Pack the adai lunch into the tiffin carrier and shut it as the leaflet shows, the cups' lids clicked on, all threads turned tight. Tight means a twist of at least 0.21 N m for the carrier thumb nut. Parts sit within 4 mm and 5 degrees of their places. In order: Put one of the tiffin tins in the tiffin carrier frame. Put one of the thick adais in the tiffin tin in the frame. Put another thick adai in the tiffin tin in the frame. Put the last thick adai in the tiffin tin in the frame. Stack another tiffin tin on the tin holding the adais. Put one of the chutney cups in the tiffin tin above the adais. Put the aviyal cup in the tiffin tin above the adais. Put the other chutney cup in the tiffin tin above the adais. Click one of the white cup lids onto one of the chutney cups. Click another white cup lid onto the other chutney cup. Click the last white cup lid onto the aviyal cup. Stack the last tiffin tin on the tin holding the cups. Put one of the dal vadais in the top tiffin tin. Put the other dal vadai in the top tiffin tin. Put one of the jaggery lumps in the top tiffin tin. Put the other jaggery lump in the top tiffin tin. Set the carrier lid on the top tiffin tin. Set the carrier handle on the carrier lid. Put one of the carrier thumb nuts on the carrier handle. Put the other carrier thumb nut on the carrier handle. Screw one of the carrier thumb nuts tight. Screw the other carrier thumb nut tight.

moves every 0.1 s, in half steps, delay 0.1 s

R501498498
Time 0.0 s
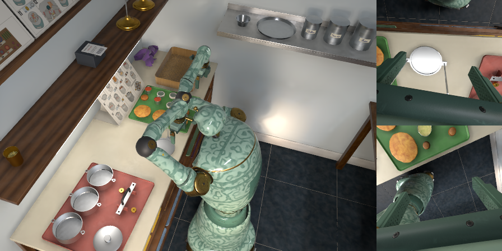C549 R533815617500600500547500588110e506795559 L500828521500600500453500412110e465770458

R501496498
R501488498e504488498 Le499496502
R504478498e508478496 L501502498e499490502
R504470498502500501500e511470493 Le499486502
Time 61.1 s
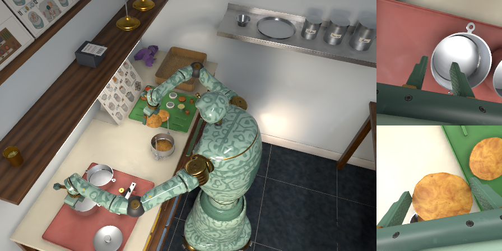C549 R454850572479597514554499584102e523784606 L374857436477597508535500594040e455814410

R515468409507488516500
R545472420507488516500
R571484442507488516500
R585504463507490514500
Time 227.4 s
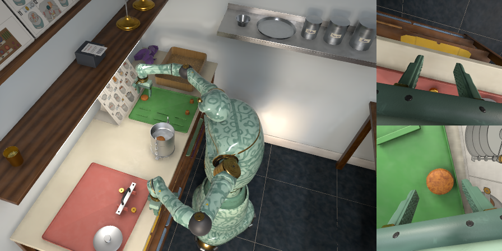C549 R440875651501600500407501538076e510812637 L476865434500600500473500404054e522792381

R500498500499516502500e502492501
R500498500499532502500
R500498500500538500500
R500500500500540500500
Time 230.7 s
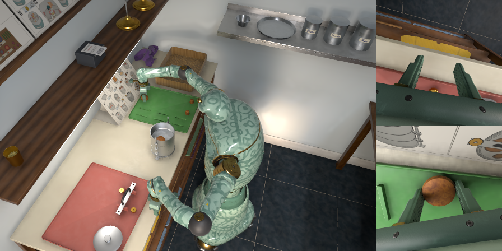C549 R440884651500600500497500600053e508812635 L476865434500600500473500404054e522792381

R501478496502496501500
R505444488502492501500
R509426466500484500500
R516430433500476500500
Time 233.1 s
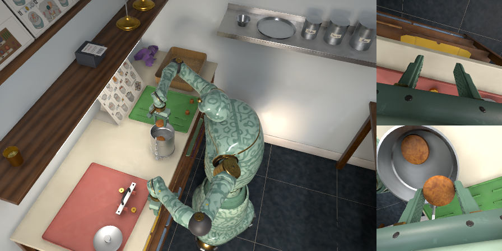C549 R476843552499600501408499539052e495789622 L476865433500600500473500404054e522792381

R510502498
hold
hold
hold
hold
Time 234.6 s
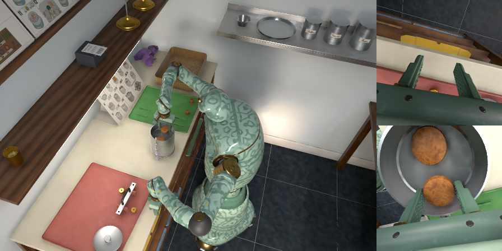C549 R479853552500600500407500537052e493796622 L476865434500600500473500404054e522792381

R503514500
hold
hold
R500500500
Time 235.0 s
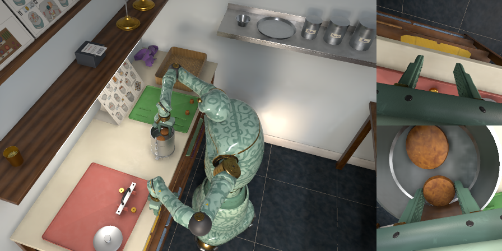C549 R479858552500600500407500537052e493799622 L476865434500600500473500404054e522792381

R500500500500500500509
hold
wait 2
R502492501
R502464501
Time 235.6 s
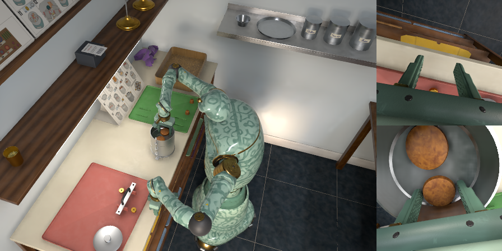C549 R479858551500600500407500537061e493799622 L476865434500600500473500404054e522792381

R499432502500500500491
R490410510500504500500
R475410521500506500500
R454436540500506500500
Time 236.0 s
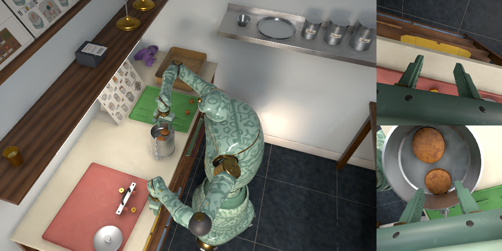C549 R478846552500600500407500538052e495791623 L476865433500600500473500404054e522792381

R436472556500506500500
R427506564501506498500
R427526567503506500500
R430538569502508501500
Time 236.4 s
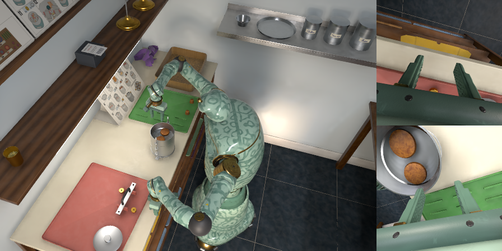C549 R466838563500600499409501542052e499790626 L476865434500600500473500404054e522792381

R433542572500508503500
R439544577500506503500
R446544582502506501500
R450544586502508501500
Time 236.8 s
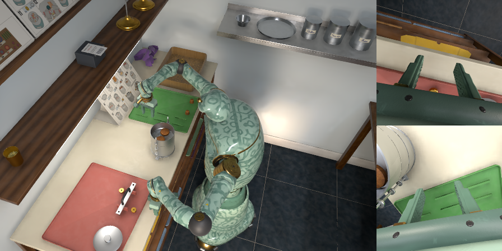C549 R452846578500600499411500546052e501797630 L476865434500600500473500404054e522792381

R456542588502508501500
R462544590502506501500
R468546590502506501500
R469554588500508503500
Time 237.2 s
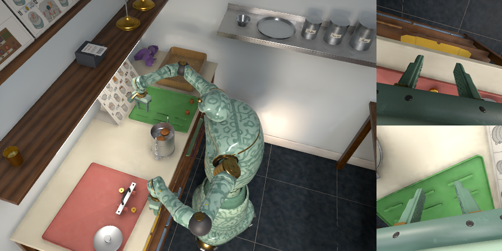C549 R442855596501600500414501550052e504803633 L476865434500600500473500404054e522792381

R471562580500508503500
R480570559502506501500
R488568537502504501500
R494544516
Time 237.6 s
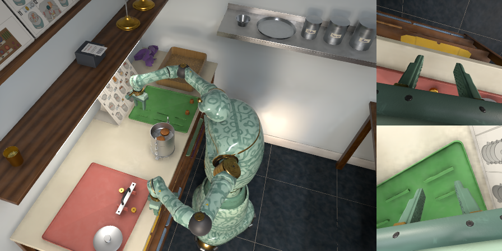C549 R436869613501600499416501555052e505810634 L476865434500600500473500404054e522792381

hold
R502502501
hold
hold
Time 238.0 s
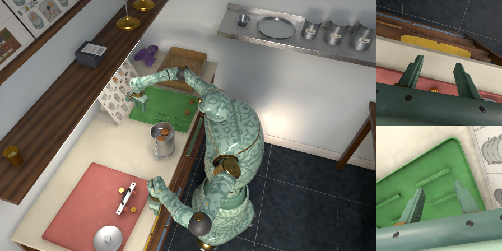C549 R436873614500600500417500555052e505811633 L476865434500600500473500404054e522792381

hold
B499501497
B496504487
B493509473
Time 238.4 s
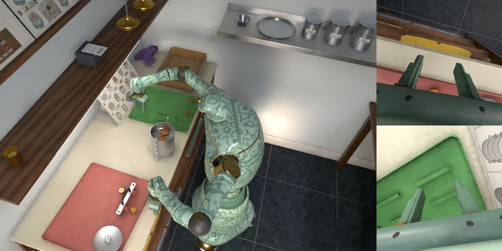C549 R438873616500600500418500557052e508811634 L476866435500600500471500404054e521792381

B489513459
B486517447
B484521437
B482523430
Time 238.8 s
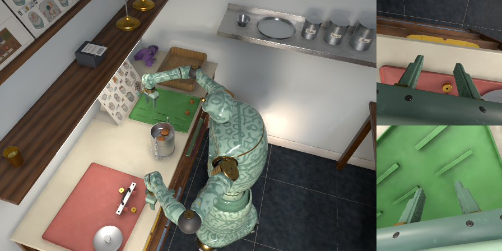C549 R461873629500600500427500568052e532811636 L471865444500600500457500410054e508792384

B481524426
B480525425
B481524428
B483522433
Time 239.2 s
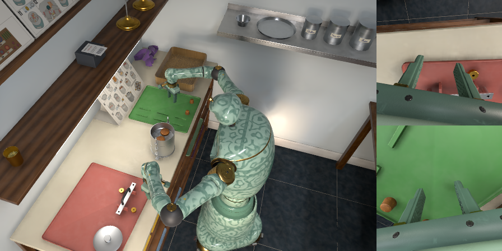C549 R493873640500600500441500581052e560811634 L468865456500600500441500419054e494792390

B485519440
B487515452
B490511464
B494507479
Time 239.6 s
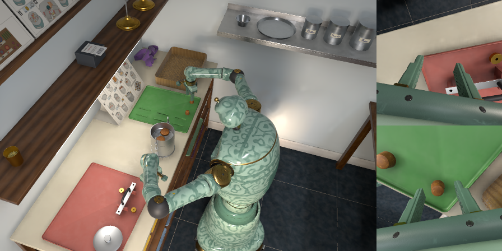C549 R523873644500600500456500590052e592811626 L466865468500600500428500431054e479792400

hold
hold
hold
hold
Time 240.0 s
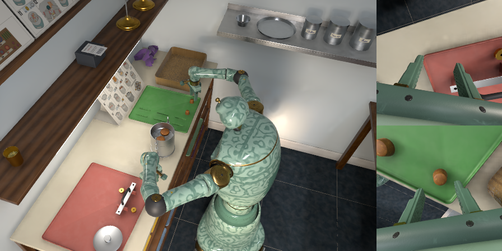C549 R525873645500600500457500590052e594811625 L466865469500600500427500432054e478792400

hold
hold
hold
hold
R493520499500500500494
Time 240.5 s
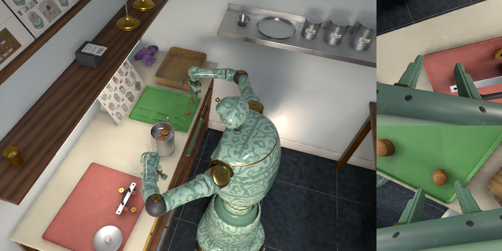C549 R525873645500600500457500590052e594811625 L466865469500600500427500432054e478792400

R486540499500498500500
R487550500
R494544501
R501528498
